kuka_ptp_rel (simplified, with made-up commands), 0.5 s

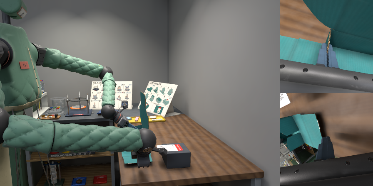R joints 51 53 -70 86 111 -65 7, 772 -299 40, -10 67 -74, 12 -73 -67, 0. L joints 71 40 -111 115 4 -78 112, 739 131 55, 81 10 -57, 15 -99 4, 2. Torso joints 766. Base. Camera 791 -1261 503, -2 99 -15, 100 1 -2

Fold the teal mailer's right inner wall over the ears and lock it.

R: PTP_REL {A1 -1.37, A2 -0.97, A3 -0.28, A4 1.21, A5 -1.54, A6 2.26, A7 1.72}
R: GRIP(0.2)
L: PTP_REL {A1 -0.44, A2 0.80, A3 0.44, A4 0.21, A5 -0.95, A6 1.74, A7 1.18}
L: GRIP(0.0)
